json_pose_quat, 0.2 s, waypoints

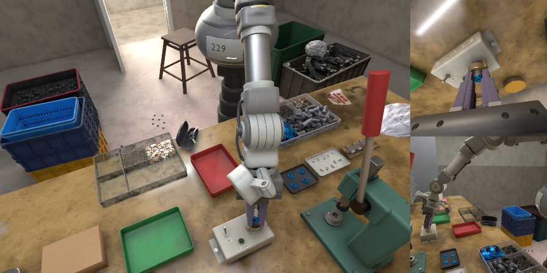R 691 254 783, 33 13 -93, -35 93 0, 16. Camera 956 259 1310, -64 -29 -71, -37 93 -5
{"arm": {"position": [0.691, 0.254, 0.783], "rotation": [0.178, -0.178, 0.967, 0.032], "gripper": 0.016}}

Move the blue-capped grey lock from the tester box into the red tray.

{"arm": {"position": [0.691, 0.254, 0.787], "rotation": [0.179, -0.177, 0.967, 0.032], "gripper": 0.000}}
